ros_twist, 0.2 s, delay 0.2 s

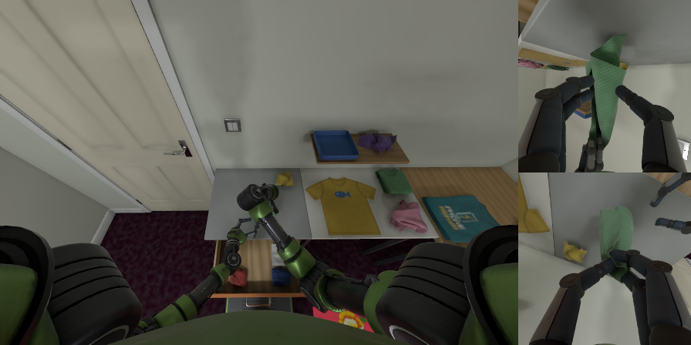R 474 -48 1070, 29 -7 -95, -42 89 -19, 0, tips 0 8 140, 12 17 143, -12 9 149. L 405 34 922, 68 -61 -41, 67 75 0, 30, tips 0 24 145, 12 -23 147, -12 -23 147. Base. Head 0 55. Camera 104 1 1816, 57 0 -82, 0 -100 0

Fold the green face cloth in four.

right_twist: {linear: {x: 0.008, y: -0.007, z: -0.001}, angular: {x: 0.01, y: 0.06, z: 0.55}}
right_gripper: {position: 0.000}
right_thumb: {thumb_x: 0.000, thumb_y: 0.000, thumb_z: 0.000}
right_index: {index_x: 0.000, index_y: 0.000, index_z: 0.000}
right_middle: {middle_x: 0.000, middle_y: 0.000, middle_z: 0.000}
left_twist: {linear: {x: 0.004, y: -0.005, z: -0.008}, angular: {x: 0.00, y: 0.01, z: -0.04}}
left_gripper: {position: 0.031}
left_thumb: {thumb_x: 0.000, thumb_y: 0.000, thumb_z: 0.000}
left_index: {index_x: 0.000, index_y: 0.000, index_z: 0.000}
left_middle: {middle_x: 0.000, middle_y: 0.000, middle_z: 0.000}
cmd_vel: {linear: {x: 0.000, y: 0.000}, angular: {z: 0.00}}
head: {pan: 0.00, tilt: 0.00}
